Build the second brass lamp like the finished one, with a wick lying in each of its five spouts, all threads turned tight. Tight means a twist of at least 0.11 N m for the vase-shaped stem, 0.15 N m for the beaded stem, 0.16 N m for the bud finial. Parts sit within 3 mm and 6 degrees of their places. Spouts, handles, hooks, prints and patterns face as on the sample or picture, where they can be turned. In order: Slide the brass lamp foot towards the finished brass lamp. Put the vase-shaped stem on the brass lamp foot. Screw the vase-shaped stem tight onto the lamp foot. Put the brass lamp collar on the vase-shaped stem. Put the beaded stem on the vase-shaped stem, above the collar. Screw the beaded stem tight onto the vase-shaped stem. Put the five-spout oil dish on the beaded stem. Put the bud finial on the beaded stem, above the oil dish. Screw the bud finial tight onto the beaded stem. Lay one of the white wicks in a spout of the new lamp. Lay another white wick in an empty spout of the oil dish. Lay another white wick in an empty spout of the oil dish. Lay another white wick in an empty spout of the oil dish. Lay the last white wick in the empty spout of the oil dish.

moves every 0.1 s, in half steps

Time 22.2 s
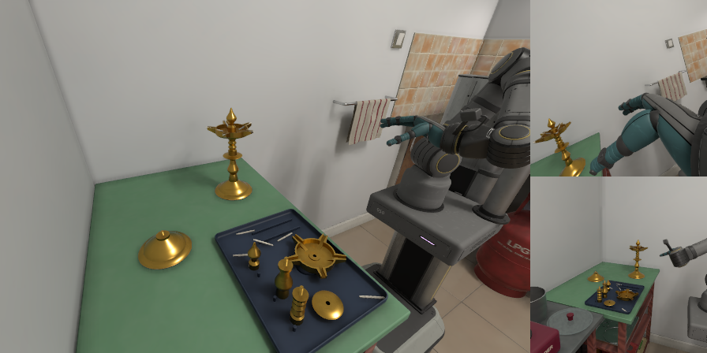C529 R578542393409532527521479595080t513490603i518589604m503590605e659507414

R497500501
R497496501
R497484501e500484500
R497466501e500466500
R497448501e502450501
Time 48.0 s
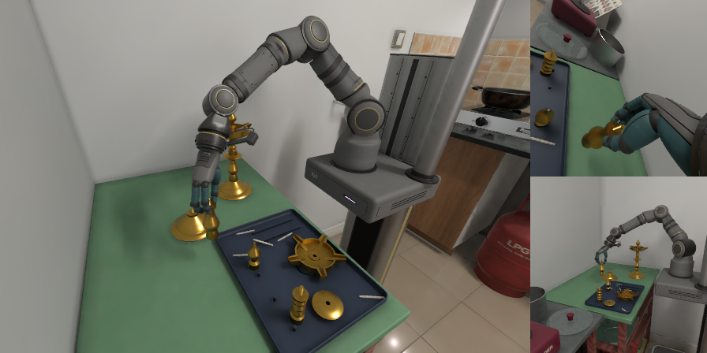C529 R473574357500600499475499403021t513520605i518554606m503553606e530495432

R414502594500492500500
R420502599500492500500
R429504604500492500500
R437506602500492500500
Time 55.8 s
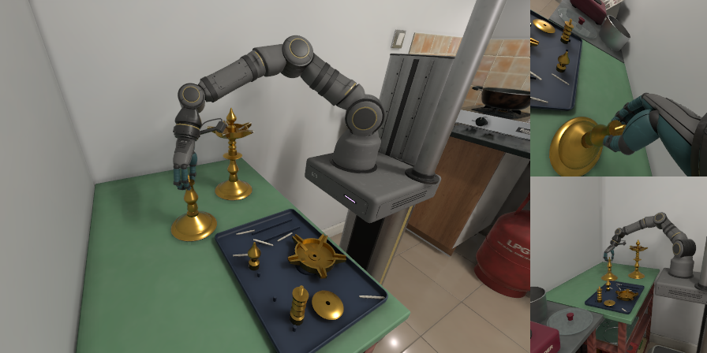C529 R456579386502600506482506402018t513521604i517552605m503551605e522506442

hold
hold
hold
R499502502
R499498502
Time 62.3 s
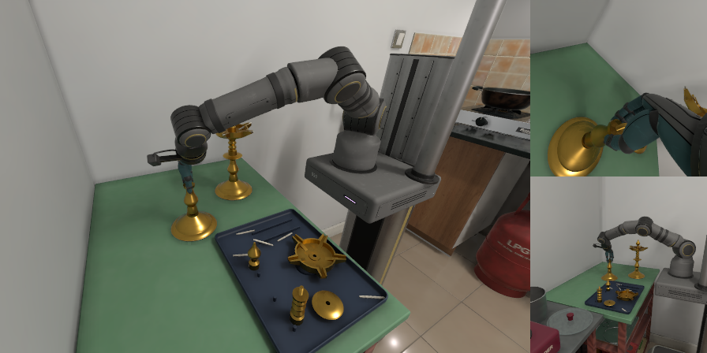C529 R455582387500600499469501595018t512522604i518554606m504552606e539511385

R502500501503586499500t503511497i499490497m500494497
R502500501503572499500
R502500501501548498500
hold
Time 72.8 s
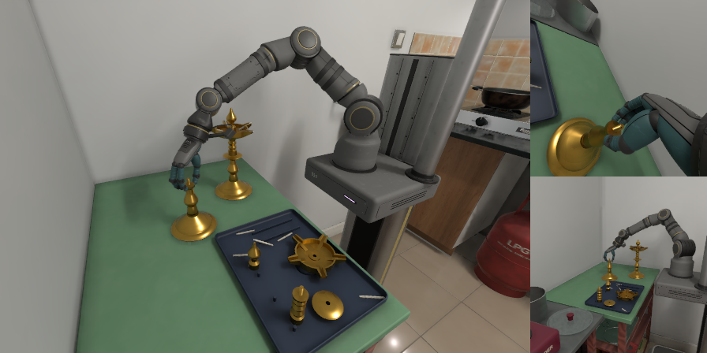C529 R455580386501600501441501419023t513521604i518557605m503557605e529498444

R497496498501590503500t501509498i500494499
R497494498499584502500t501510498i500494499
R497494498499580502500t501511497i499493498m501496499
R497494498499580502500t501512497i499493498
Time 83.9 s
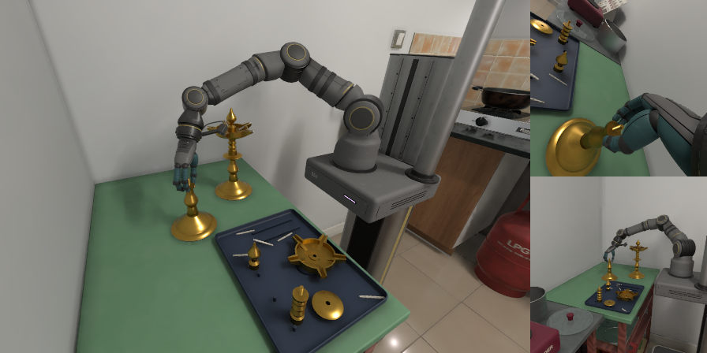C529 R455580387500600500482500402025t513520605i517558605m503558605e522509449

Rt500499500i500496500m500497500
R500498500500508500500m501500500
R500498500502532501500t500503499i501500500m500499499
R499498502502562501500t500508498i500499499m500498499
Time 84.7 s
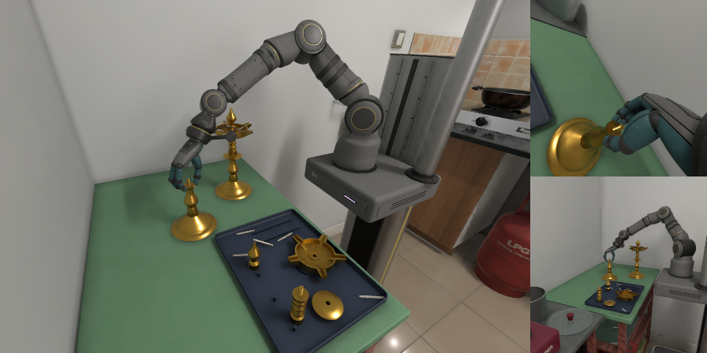C529 R455580386501600501430501428024t513520604i518557605m503557605e531495440

R498494499499584502500t501506499i500497500m500497499
R498494499499580502500
R498494499499580502500t501506499
R498496499502580501500i500496499m501496499
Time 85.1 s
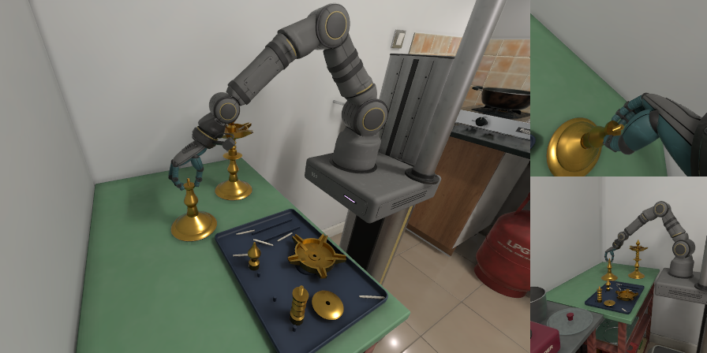C529 R455580386501600500405501469023t513521604i518557605m503557605e539488420

R499496497502584501500
R499496497502590501500
R499496497502602501500e533546386
R499498497503616502500
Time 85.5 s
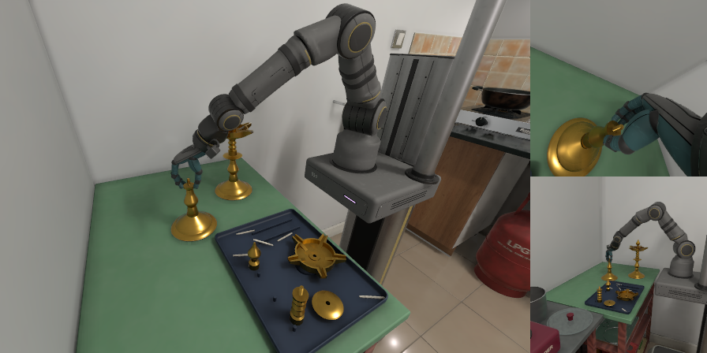C529 R455580386501600499402501520023t513521604i518557605m504557606e546492399

R501498498503626502500
R501500498503632502500
R502500501502634501500
R502500501503634499500
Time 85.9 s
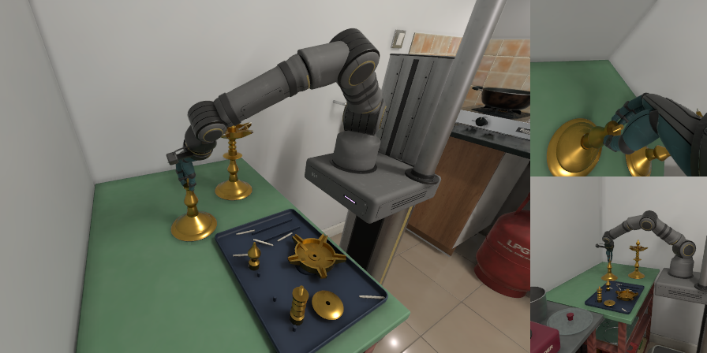C529 R455580386499600499443500582023t512521604i518557605m504557606e544506386

R502500501501624498500
R502502501501608498500t502506499
R503500499501572498500
hold
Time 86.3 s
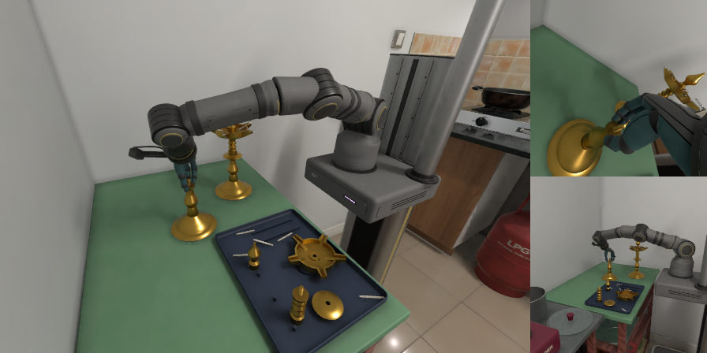C529 R455580387499600501504499600023t512521604i518557605m504557606e530523388

R503500499
hold
hold
Rt501503499i499498499m500498499
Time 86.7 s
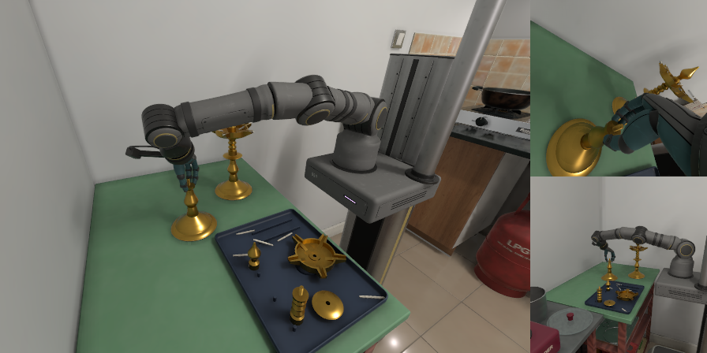C529 R455580387499600501509499600023t513521604i518557605m504557606e528525389

R503500499499494497500t499500500i499500500m500500501
R503500499498466499500t500499500i500501500m500501500
R503500499498434499500t500498500i501501500m500502500
R504500498500400500500t500498500i501502500m500502499
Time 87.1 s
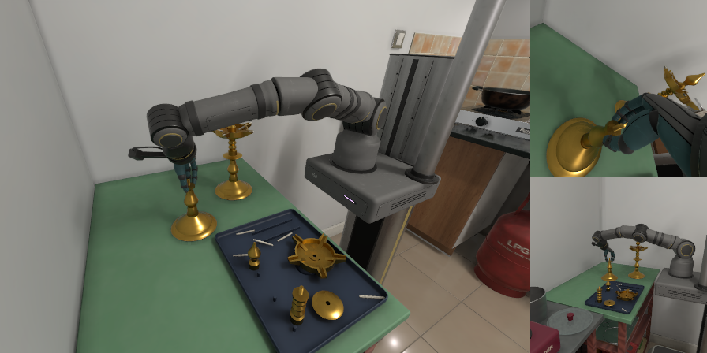C529 R455580387500600500500500600025t513520604i518559605m504558606e532520386

R504500498501380498500t500497500i500502500m500503500
R501500498503368499500t500498500i500502500
R501498498501366498500m500501500
R501498498500368500500m500501500
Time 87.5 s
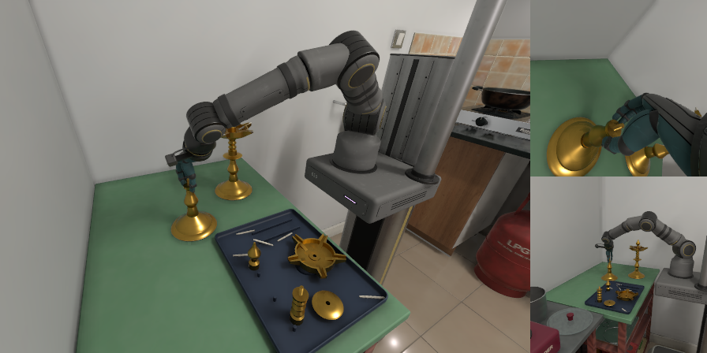C529 R455580386500600501436500577031t513518604i518561605m504561606e546502387

R500498500500372500500
R499498502500382500500i499500500
R497496501500394500500
R496496502498406499500m500499499
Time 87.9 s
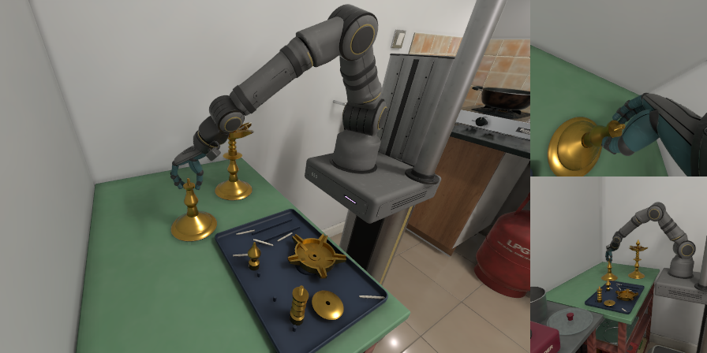C529 R456580386501600501400501506031t513518604i518562605m504562606e545490402

R496496502498414499500
R496496502498420499500
R496496502497422501500
R498498503498422499500
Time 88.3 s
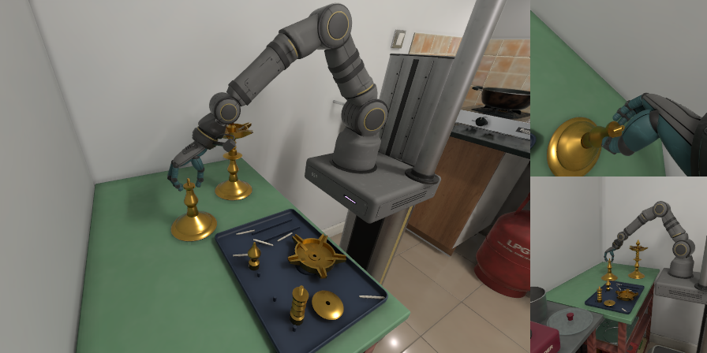C529 R456580386500600502407501463031t513518604i517562605m504561605e538489423

R498498503497418498500
R498498503497412498500
R498498503497404498500
R498500503497400498500e443594585
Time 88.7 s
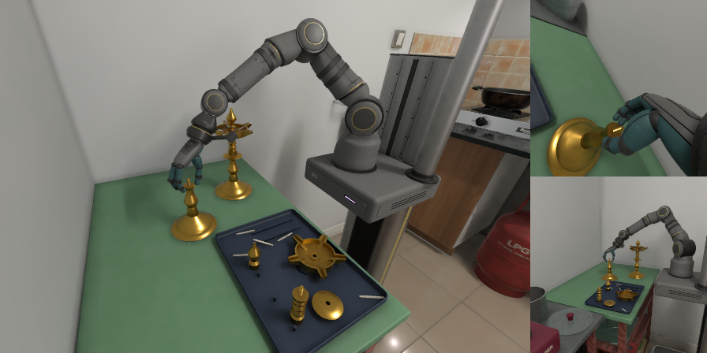C529 R456580386500600502441501419031t513518604i517562605m504561605e529497443

R499500502497404498500
R498502503498432499500
R501502503498464499500
Rt499500500
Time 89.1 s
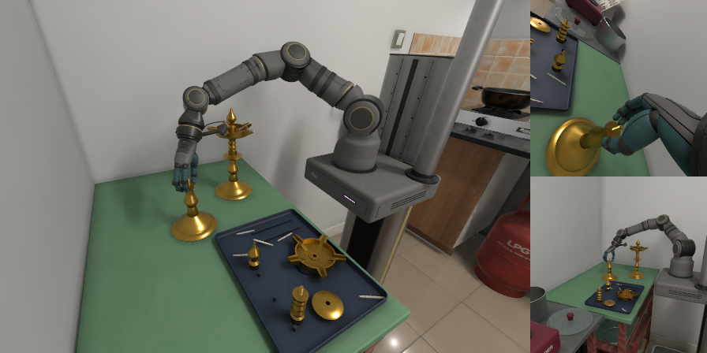C529 R455580386500600501482501402031t513518604i517562605m504561605e522509449

R500500500
hold
hold
R500500500500502500500t500502500i500497500m500498500
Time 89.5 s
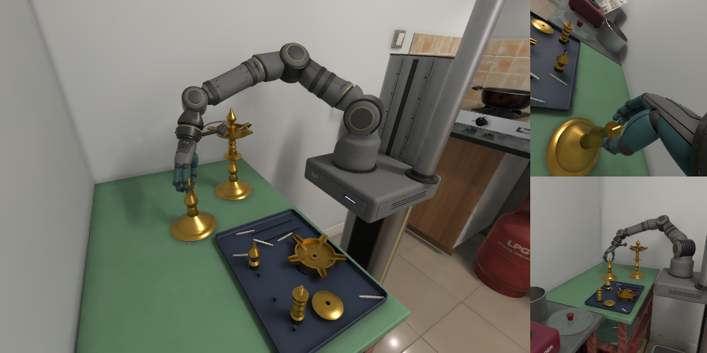C529 R455580386500600500483500402031t513518604i517561605m504561605e522510449

Rt500505500i500495500m500496500
R500500500500502500500i500495500
R500500500500502500500t500499500i500495500m500496500
Ri500499500m500496500
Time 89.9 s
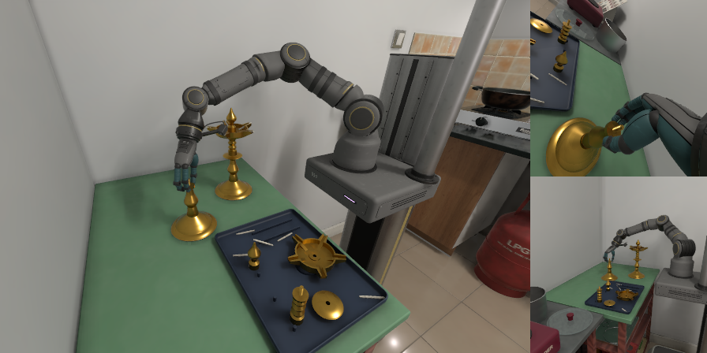C529 R456580386500600500481500402026t512518605i518557606m504557605e522510449

R500500500500508500500m500496500
R499498502500532500500t501505499i500497499m500501500
R499498502500562500500t501508499i500495499m500500499
R500498500500588500500t501506499i500496499
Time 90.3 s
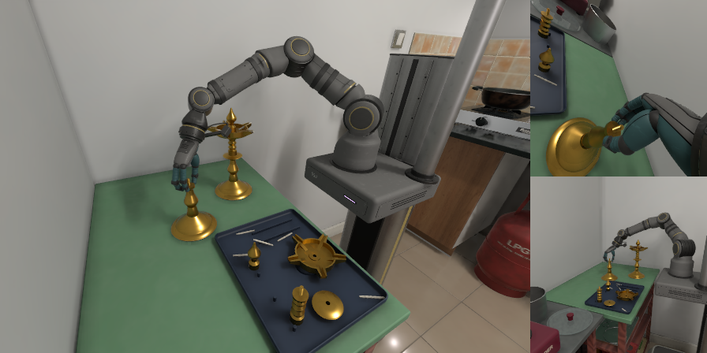C529 R455580386500600501461501408024t513520604i518556605m504557605e524506449

R498498499500600500500m500498499
R498496499500598500500
R498496499502590501500
R498494499501584503500t501506499i500496499
